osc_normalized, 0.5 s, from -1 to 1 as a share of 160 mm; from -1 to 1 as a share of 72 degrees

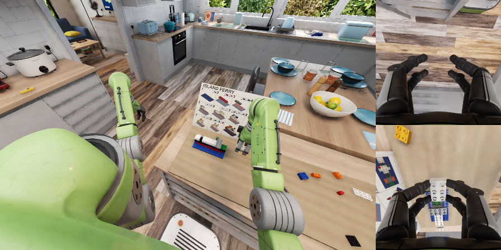R 528 -47 131, -1 -1 -100, -100 0 1, 25, tips 18 -21 146, 18 20 146, -18 20 146, -18 -21 146. L 406 529 146, 0 0 -100, -100 -4 0, 43, tips 18 30 146, 18 -29 146, -18 -30 146, -18 30 147. Base. Camera 103 38 682, 59 31 -75, 46 -89 0

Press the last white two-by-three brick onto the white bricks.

[0.017, 0.660, -0.021, -0.002, 0.003, 0.029, 0.83, 0.000, 0.000, 0.000, 0.000, 0.000, 0.000, 0.000, 0.000, 0.000, 0.000, 0.000, 0.000, 0.000, 0.000, 0.000, 0.000, 0.000, 0.000, 0.31, 0.000, 0.000, 0.000, 0.000, 0.000, 0.000, 0.000, 0.000, 0.000, 0.000, 0.000, 0.000, 0.000, 0.000, 0.000]
